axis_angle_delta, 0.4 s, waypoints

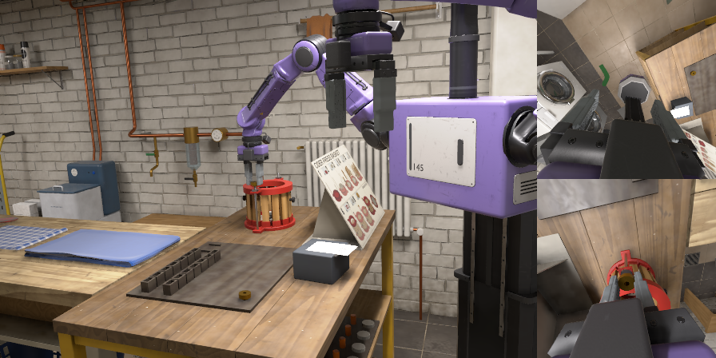R 266 -665 182, 0 -1 -100, 62 -78 1, 28. L 537 210 436, 0 0 -100, 0 -100 0, 94. Base. Camera 1006 772 494, -48 -86 -19, -87 49 -6

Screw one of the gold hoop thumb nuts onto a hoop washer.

right position: 0.0 0.1 -1.1; gripper: 0.0
left position: 0.0 0.0 0.0
base: 0.0 0.0 0.0
